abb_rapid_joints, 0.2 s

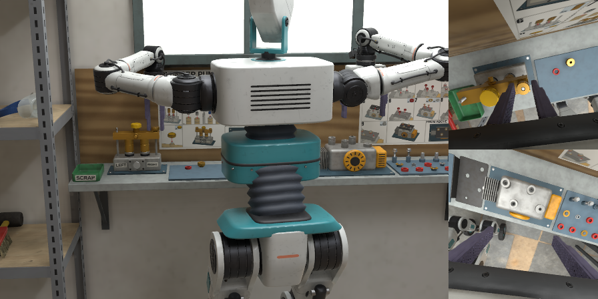R joints 13 100 7 122 -71 102 -147, 311 -401 221, 0 0 -100, 0 -100 0, 128. L joints 95 47 -85 82 -88 98 -156, 527 296 160, 0 0 -100, -20 -98 0, 36. Torso joints 329. Base. Camera -1679 457 631, 95 -18 -25, -19 -98 -1
T_ROB_R: MoveAbsJ [13.4,99.9,6.8,121.9,-70.7,101.7,-146.7], vmax, fine, tool0;
T_ROB_R: g_MoveTo 128.0;
T_ROB_L: MoveAbsJ [94.7,46.9,-85.4,82.5,-87.7,98.5,-155.8], vmax, fine, tool0;
T_ROB_L: g_MoveTo 35.8;
Set_torso [329.2];
Set_base [0.0,0.0,0.0];

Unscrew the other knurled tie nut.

T_ROB_L: MoveAbsJ [94.6,46.9,-85.1,82.5,-87.8,98.6,-157.6], vmax, fine, tool0;
T_ROB_L: g_MoveTo 21.8;
Set_base [-0.1,0.0,0.0];
